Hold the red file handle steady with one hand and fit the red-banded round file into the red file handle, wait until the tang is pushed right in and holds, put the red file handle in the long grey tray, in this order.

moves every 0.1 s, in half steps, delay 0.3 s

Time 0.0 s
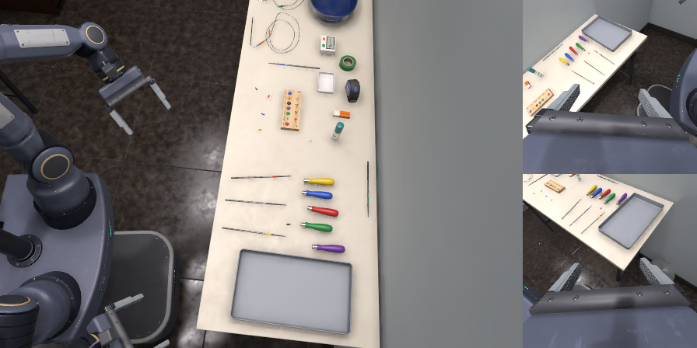C565 R447734259559568543559499419110e356639227 L433716381553567448419523446110e353636365

hold
B501504500
B503513500
B506526500
R500498506 L500502506 B508539500
B510549501
B512558501
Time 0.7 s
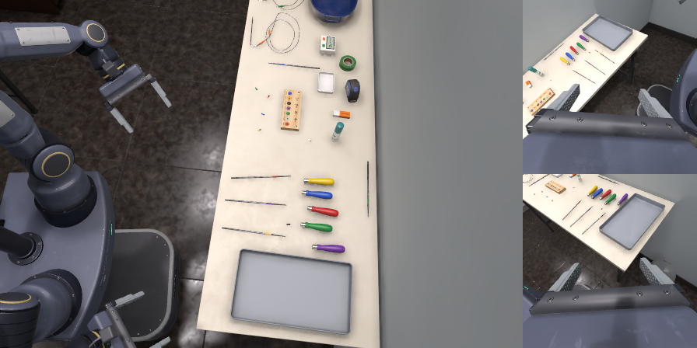C565 R447734262559568543559500419110e357639230 L433716383553567449419523446110e353636368

B513560501
B514562500
B513559500
B511554501
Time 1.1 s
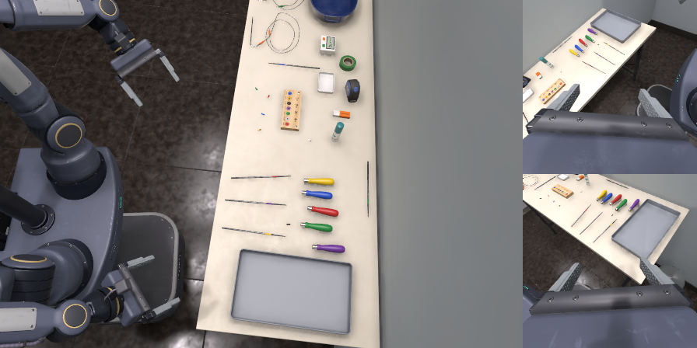C565 R451734285559568543559500419110e360639249 L437716406553567449419523446110e356636388

B510547501
B508537500
B505524500
hold
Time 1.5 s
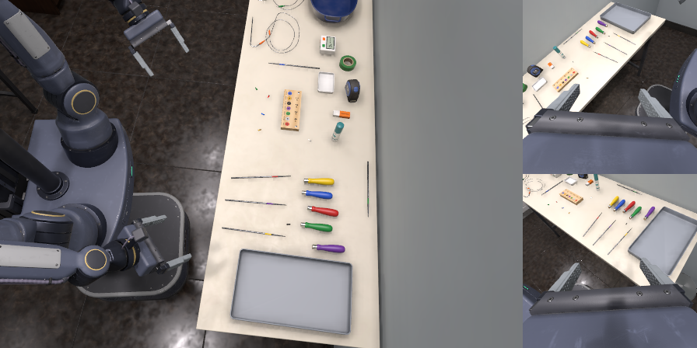C565 R455734310559568543559499420110e364639275 L441716431553567449419523446110e360636413

hold
hold
hold
hold
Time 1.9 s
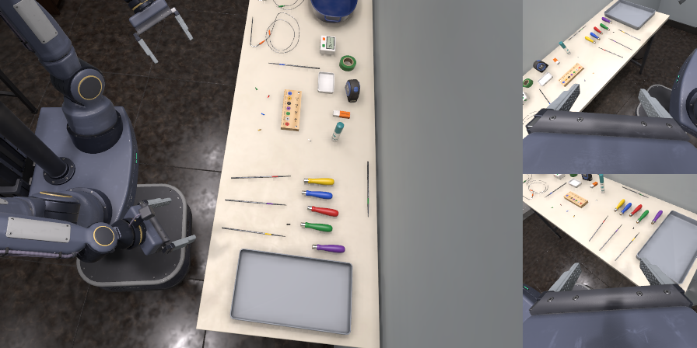C565 R456734319559568543559499420110e366639286 L442716440553567448419523446110e362636424

hold
hold
hold
R514494494495496496485 L509508492500498500485
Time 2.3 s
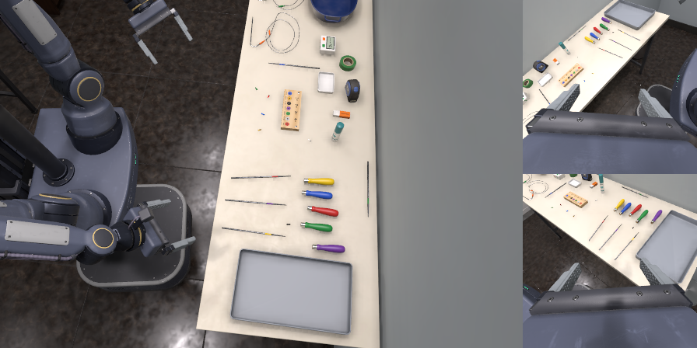C565 R456734318559568543559499420110e366639286 L442716439553567449419523446110e362636424

R531488486485490494471 L519518485500498500471
R557482477474482488500 L537532473499496502500
R578476469467474484460 L550544465499494502460
R590472464461470482463 L559552457499492504460
R594472465458470481464 L562554454499492504460
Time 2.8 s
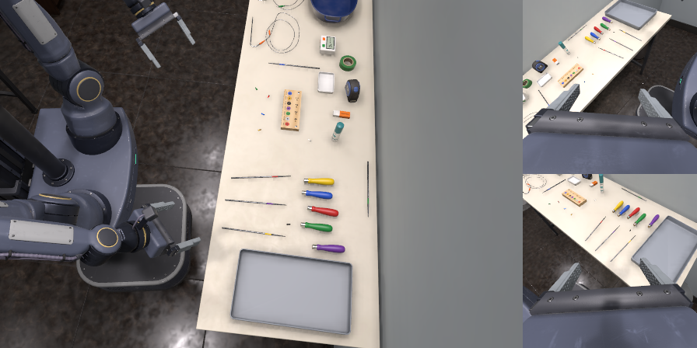C565 R461732316559569541563492423110e368639285 L445719437554567449420523445110e363636425

R591480475457470483500 L562552454499490502469
R590490485457468483480 L562554452501488502469
R587500495457466483500 L561554449501486504500
R584506500456466485496 L560550447498482506487
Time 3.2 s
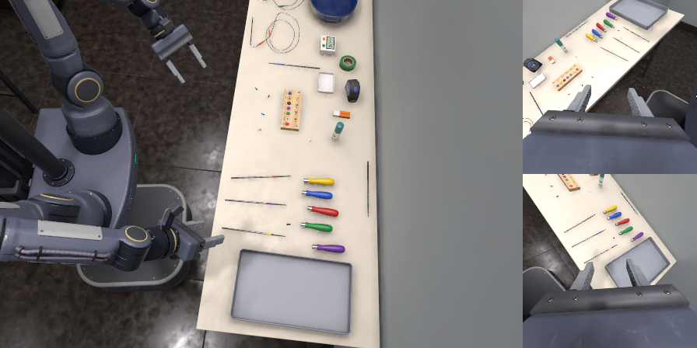C565 R480727309560572534575464445054e380638283 L457730428554568451422520441060e370637435

R580510505458468487500 L559548449498480506500
R579512509458468487500 L560548447498480506500
R561516512465472490500 L547538455499482504500
R542516513473478492500 L531528465499484502500e549554567
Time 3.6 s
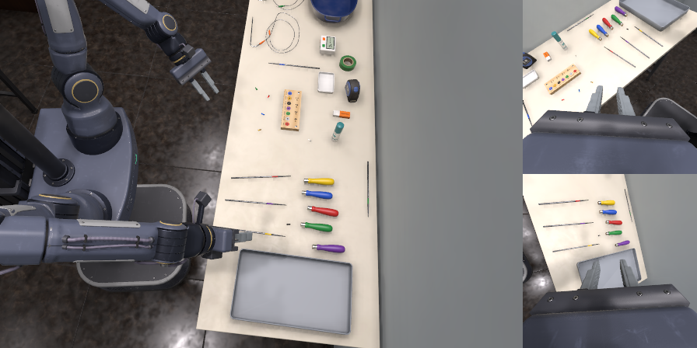C565 R498727308561575525580443480036e396640282 L471741417557570457428517432026e383641446

R531514514479484494500 L525522472499486502500e540570583
R533516516478484496500 L530518476498486501500e547578579
R548526523470476495500 L539526461496480505500e575592564
R562538531462470493500 L550534446496472505500
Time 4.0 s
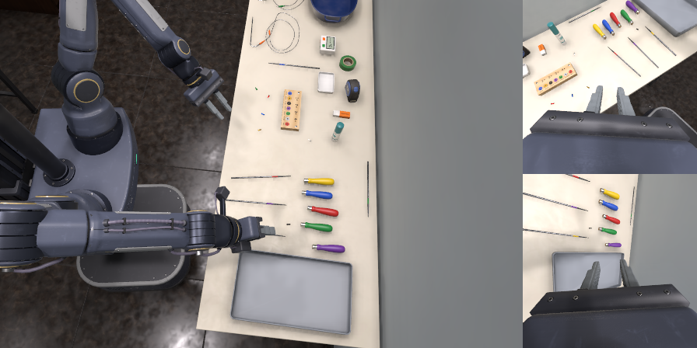C565 R511731311561577519577437509036e410643285 L480750408559572464436514424026e398650457

R568544537458466494500 L556538439496468505500
R568546539456464493500 L554538439497468503500
R564550544457464496500 L547534441495468503500
R560556551459466498500 L541528446495468503500
